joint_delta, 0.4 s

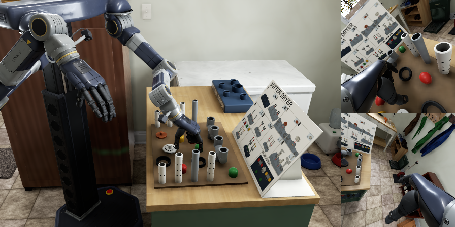R joints 70 79 -47 103 71 -100 19, 464 -363 370, 0 0 -100, 100 0 0, 96, tips 15 -12 123, 21 106 124, 4 106 125, -13 107 122, -28 104 102. L joints 0 53 -68 66 11 -85 80, 574 -9 70, 0 0 -100, -93 -36 0, 49, tips 15 -3 125, 15 -90 125, 6 -44 75, -10 -40 66, -22 -39 60. Torso joints 701. Base. Camera 1016 -884 756, -45 75 -48, 86 52 1

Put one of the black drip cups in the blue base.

L507506500487510531465500t500500500i500499500m500500500r500500500l500501500 B500500500
